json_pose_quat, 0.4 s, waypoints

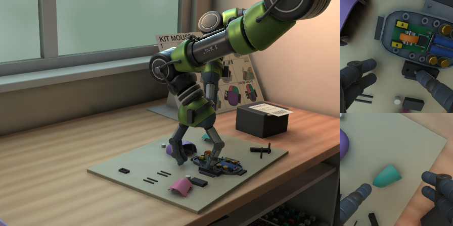R 531 -2 92, 1 0 -100, 52 -86 0, 71, tips 0 -44 146, 12 43 146, -12 43 147. L 433 202 34, -3 0 -100, -98 -18 4, 55, tips 0 37 144, 12 -36 147, -12 -36 147. Base. Camera -137 1069 457, 58 -77 -29, -79 -61 3
{"right": {"position": [0.531, -0.002, 0.092], "rotation": [0.001, 0.963, 0.268, 0.003], "gripper": 0.071, "thumb": [0.000, -0.044, 0.146], "index": [0.012, 0.043, 0.146], "middle": [-0.012, 0.043, 0.147]}, "left": {"position": [0.433, 0.202, 0.034], "rotation": [0.013, 0.767, -0.642, -0.012], "gripper": 0.055, "thumb": [0.000, 0.037, 0.144], "index": [0.012, -0.036, 0.147], "middle": [-0.012, -0.036, 0.147]}, "base": [0.000, 0.000, 0.000]}

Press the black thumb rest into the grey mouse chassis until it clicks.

{"right": {"position": [0.532, -0.001, 0.091], "rotation": [0.001, 0.963, 0.268, 0.002], "thumb": [0.000, -0.044, 0.145], "index": [0.012, 0.044, 0.146], "middle": [-0.012, 0.044, 0.147]}, "left": {"position": [0.433, 0.202, 0.050], "rotation": [-0.001, 0.766, -0.643, -0.002], "thumb": [0.000, 0.037, 0.147], "middle": [-0.012, -0.035, 0.146]}}
